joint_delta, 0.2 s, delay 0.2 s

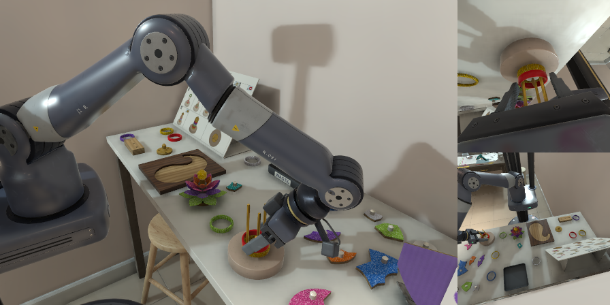R joints 44 68 52 10 97 14, 421 -300 856, -31 54 -78, -87 -50 0, 66. Torso joints 512. Base. Camera 127 -690 1286, 45 78 -44, 86 -50 0

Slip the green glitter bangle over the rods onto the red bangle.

R500488502501509501507 B500500500
